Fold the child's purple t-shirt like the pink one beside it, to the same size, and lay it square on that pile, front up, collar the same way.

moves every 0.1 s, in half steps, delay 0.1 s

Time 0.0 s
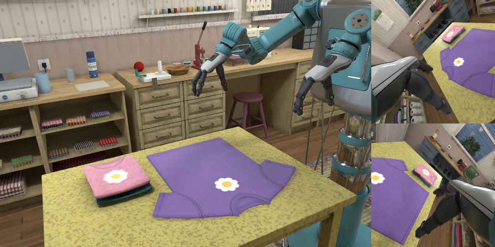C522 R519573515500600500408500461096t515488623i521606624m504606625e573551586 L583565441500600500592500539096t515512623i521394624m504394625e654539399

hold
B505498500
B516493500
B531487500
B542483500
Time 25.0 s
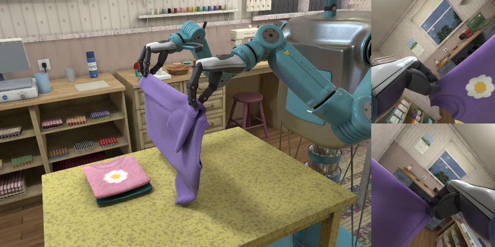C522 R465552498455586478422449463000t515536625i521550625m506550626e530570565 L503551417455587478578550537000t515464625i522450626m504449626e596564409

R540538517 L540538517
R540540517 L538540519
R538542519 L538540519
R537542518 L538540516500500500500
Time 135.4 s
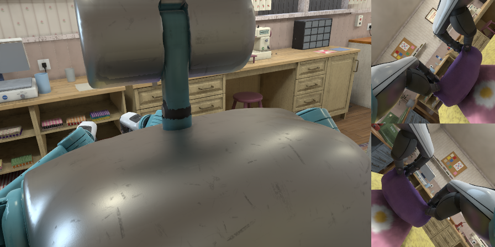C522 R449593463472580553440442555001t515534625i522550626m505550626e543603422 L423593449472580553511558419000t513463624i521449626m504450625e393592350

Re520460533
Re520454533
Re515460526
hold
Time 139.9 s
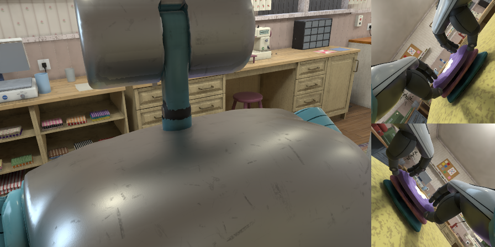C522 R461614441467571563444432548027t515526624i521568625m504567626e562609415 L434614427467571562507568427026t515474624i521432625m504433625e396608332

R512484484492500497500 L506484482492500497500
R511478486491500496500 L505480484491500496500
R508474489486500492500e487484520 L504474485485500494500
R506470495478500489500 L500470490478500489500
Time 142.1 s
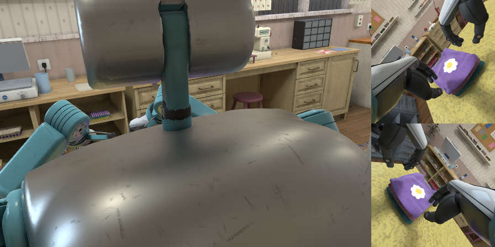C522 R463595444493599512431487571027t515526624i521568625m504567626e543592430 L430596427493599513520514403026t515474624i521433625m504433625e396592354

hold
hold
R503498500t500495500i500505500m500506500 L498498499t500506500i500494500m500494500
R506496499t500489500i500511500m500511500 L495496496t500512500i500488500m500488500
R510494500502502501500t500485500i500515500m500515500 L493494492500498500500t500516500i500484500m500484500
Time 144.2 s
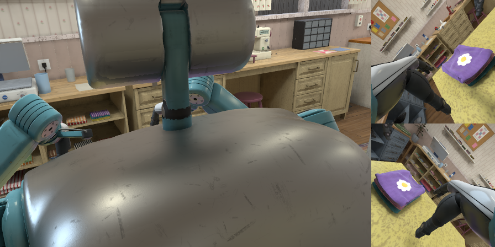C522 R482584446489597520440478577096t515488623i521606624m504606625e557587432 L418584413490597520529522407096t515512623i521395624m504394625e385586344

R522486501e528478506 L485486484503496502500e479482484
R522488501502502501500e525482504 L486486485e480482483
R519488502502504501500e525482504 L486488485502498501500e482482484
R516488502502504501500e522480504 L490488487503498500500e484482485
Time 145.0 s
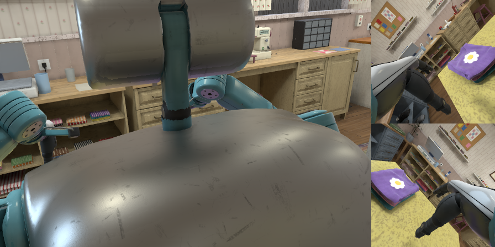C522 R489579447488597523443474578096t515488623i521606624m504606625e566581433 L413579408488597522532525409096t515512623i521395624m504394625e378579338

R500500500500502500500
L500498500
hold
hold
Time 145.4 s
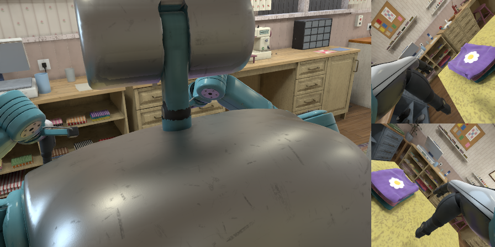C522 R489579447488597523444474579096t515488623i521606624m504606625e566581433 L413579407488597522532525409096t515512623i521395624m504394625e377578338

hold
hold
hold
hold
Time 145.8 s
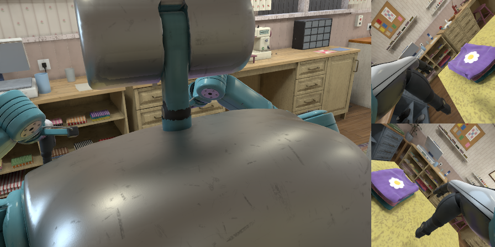C522 R489579447488597523444474579096t515488623i521606624m504606625e566581433 L413579407488597522532525409096t515512623i521395624m504394625e377578338

hold
hold
hold
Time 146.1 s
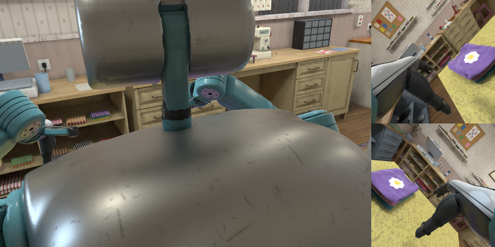C522 R489579447488597523444474579096t515488623i521606624m504606625e566581433 L413579407488597522532525409096t515512623i521395624m504394625e377578338

hold
hold
hold
hold
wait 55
done
